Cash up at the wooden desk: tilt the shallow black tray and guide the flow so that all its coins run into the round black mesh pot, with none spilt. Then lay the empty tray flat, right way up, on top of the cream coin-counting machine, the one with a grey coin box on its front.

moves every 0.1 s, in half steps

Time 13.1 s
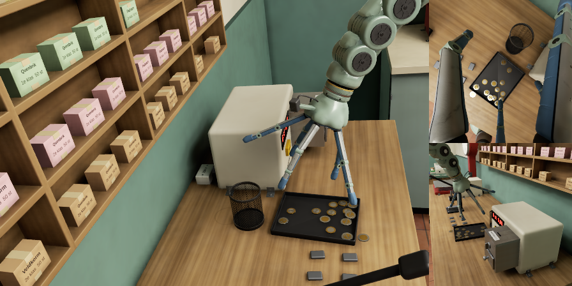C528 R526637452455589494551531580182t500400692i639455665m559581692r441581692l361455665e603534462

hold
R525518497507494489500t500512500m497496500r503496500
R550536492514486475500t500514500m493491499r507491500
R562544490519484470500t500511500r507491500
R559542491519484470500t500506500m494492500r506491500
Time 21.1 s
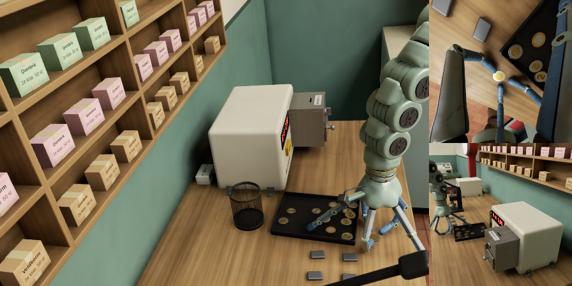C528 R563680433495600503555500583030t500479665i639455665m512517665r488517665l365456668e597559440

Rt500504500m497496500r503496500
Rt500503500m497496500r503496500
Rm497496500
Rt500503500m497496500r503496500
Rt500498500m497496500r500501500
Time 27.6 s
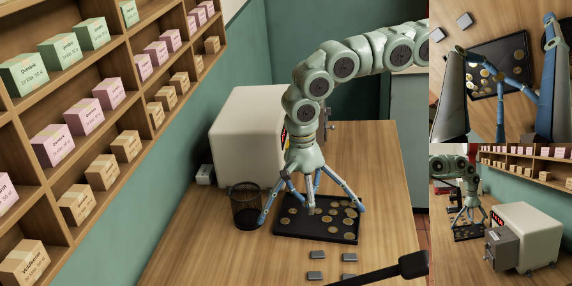C528 R530667455500600500501500600020t500482665i621461679m509512666r491513665l377460678e579574462

R498500501
hold
hold
hold
R502506499
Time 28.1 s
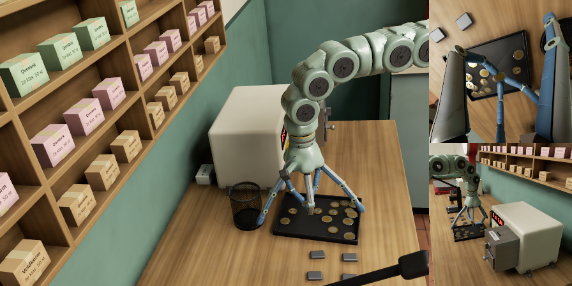C528 R529667455500600500501500600020t500482665i621461679m509512666r491513665l377460678e579575463

R502512499
R500518500
R500520500
R500522500
R500522500
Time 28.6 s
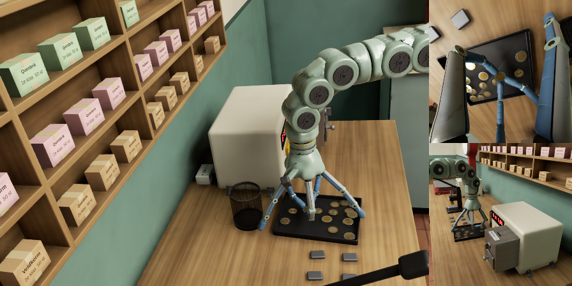C528 R530672455501600500501500600020t500482665i621461679m509512666r491513665l377460678e578578462

R498520501
R498518501
R498516501
R498514501i502500499l498500499
R498512501l499500499
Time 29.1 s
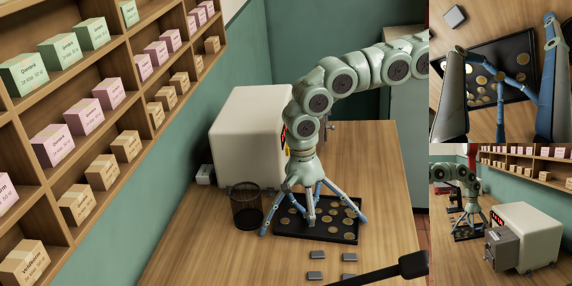C528 R530677455501600500501500600020t500482665i623460678m509512666r491513665l372459675e578582462

R499510498i502500499l499500499
R500508500i502500499l499500499
R500506500i502500499l499500499
Ri502500499l499500499
hold
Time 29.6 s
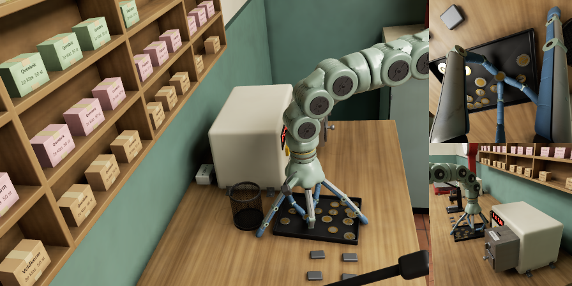C528 R529678455500600500501500600020t500482665i628458675m509512666r491513665l369457671e578583463

Ri502499499l498499498
R502502499
Ri502499499l498499498
Rl497499498
Rt500501499m499499499r501499499l499500499
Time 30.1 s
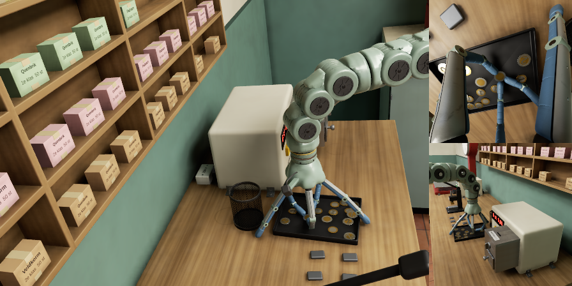C528 R530678455500600500501500600020t500482665i630458673m509512666r491513665l365456668e578582462

Rt500501500i501500499m500499500r500499500l501500501
Rt500499500i502499498m501501500r499501500l502501502
Rt500498500i498501502m501502500r499502500
Rt500497500i497501503m502503500r498503500
Rt500493500i502499498m505507500r496506500l498499498
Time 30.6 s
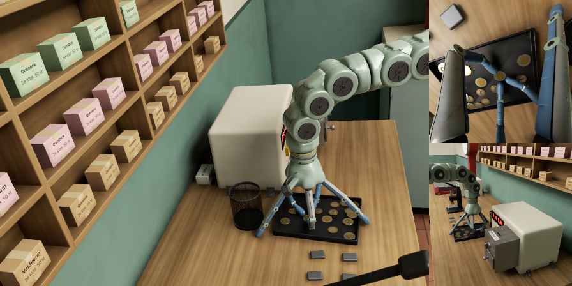C528 R529678455500600500501500600026t500479665i630458673m510514666r489515665l367457670e578583462

Rt500496500m504506499l496499497
Ri509497491l496499496
Ri508497493l497499497
Ri509497491
Ri506498494
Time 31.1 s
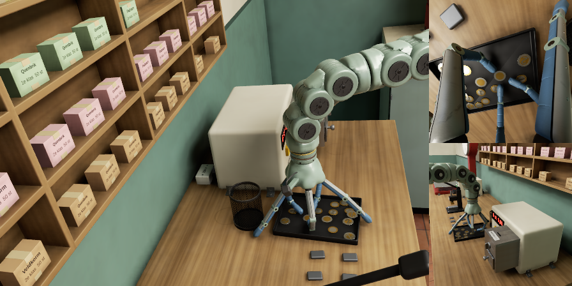C528 R530678455500600500501500600036t500476665i634456669m514520665r486519665l362455666e578583462

R500498500i505498495
R500496500i505498495
Rl499500500
Ri504499496
hold
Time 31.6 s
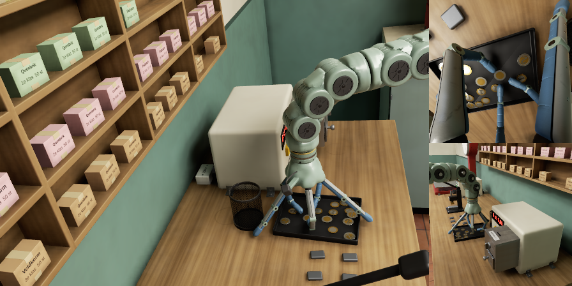C528 R530678455500600500501500600036t500476665i635456668m514520665r486519665l361455665e578583462

hold
R500506500
R500512500
R504510500
R511504502
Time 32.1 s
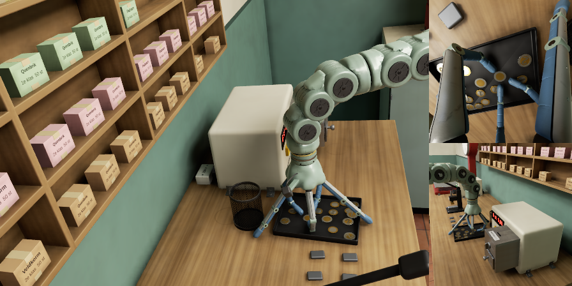C528 R530679455500600500501500600035t500476665i635456668m514519665r487518664l362455665e578583462

R522504502r499501502
R526502501
R530502501r498503503
R530502501
R524502502r497504504
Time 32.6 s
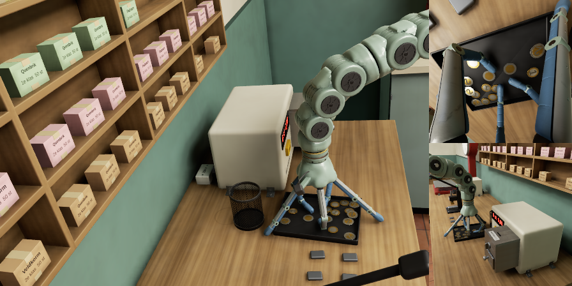C528 R537679456500600500501500600034t500476665i636456667m514519665r487518664l362455665e581574462

R515502501i502499498
R509496501i502499498r497504504
R504486500i503499497
R502466499498502501500
R502448499498506501500r500500499
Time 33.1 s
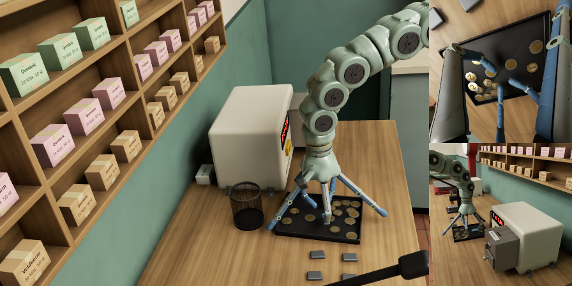C528 R539674456500600500502500600037t500476665i637455667m514519665r484522668l362455665e582568462

R505434502500512500500i502499498r501498498
R510428505502518499500
R515434507501526497500i501500499
R518444508499532498500
R515452507500536500500
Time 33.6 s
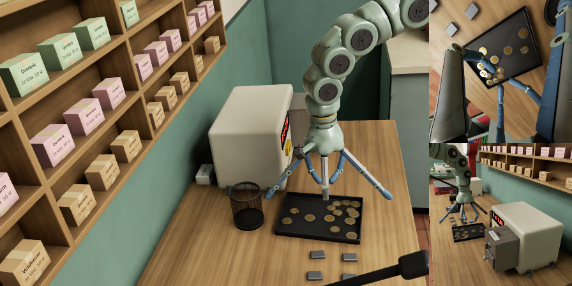C528 R542657458499600500524500597036t500476665i638455666m514519665r485520666l362455665e587553463

R517462504500532500500
R510478503499520498500
hold
hold
hold
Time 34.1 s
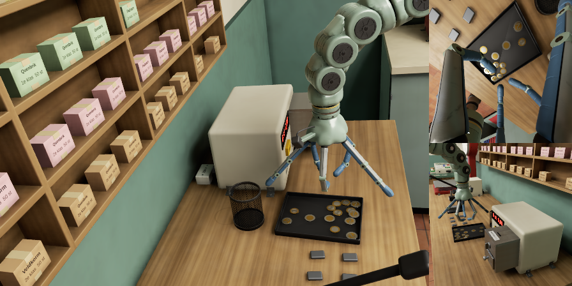C528 R544653458500600499536500593036t500476665i638455665m514519665r485520666l362455665e589549464

Rt500499501m500500501
R500500500t500491509m505507509r495506508
Rt500474520m519526522r482525522
Rt500448525m529541525r471540525
Rt500438515m533546515r467546515
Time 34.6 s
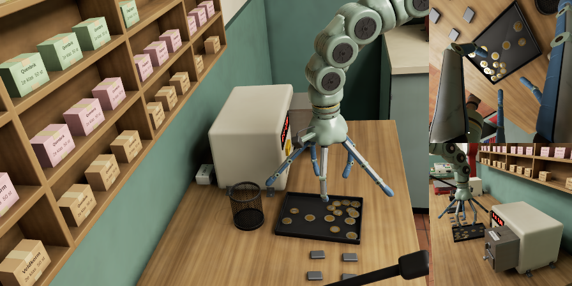C528 R544653458500600500536500593121t500433692i638455665m539554691r461554691l362455665e589549464

hold
Rt500478498m512517499r488517499
Rm506509499r493509499
hold
hold
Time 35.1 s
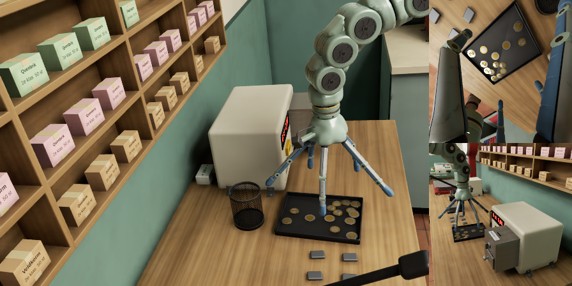C528 R544653458500600500536500593182t500399691i638455665m559581692r441581692l362455665e589549464

hold
R494516496
R488534492500498500500
R486542490
R486540492501498502500
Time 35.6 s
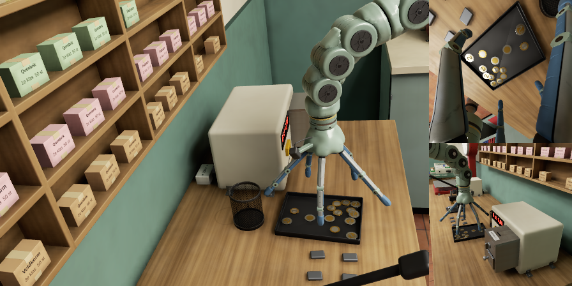C528 R542660457501600500535500594182t500399691i638455665m559581692r441581692l362455665e587554463

R490538497501498502500
R492538501
R493534503
R494532502
R496530501
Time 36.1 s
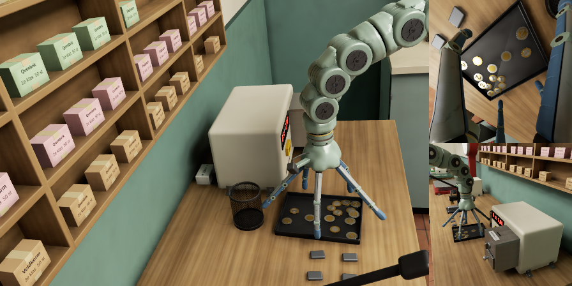C528 R540669457500600500534500594182t500399691i638455666m559581692r441581692l362455665e584562462

R499526503
R501516502
hold
R500498500
hold
